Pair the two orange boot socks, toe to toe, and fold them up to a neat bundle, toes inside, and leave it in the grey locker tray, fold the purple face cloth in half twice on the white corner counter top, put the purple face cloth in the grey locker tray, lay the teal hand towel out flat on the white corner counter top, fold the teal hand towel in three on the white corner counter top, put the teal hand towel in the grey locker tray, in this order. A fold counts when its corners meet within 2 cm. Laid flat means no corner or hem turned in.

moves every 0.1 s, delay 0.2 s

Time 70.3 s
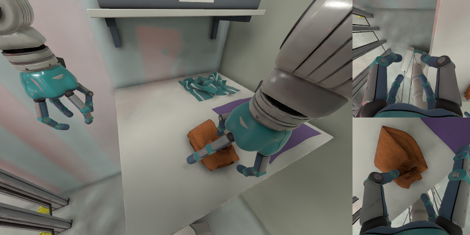C542 R530557288495598519530519407070t500458623i596500609m500541623r405500610e585462306 L437552308500600500536500593055t500534623i534500623m500466623r466500624e379474271 E494542

R500517502499500500500
R500516498
R501513495
R502509493
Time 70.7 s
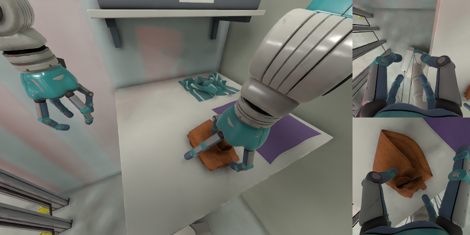C542 R530563291495599516530517406076t500455623i596500609m500544623r405500610e584464306 L437552308500600500536500593055t500534623i534500623m500466623r466500624e379474271 E494542

R502507493e498508500
R502507493e497508500
R501509496e498509500
R501509498
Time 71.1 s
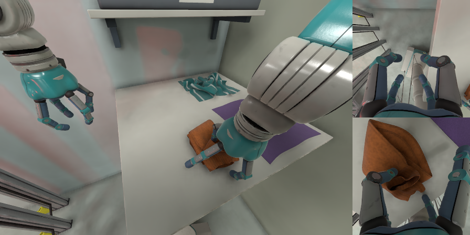C542 R530567289495598517530517406076t500455623i596500609m500544623r405500610e584470306 L437552308500600500536500593055t500534623i534500623m500466623r466500624e379474271 E494542

R500505499
hold
hold
Rm500502501
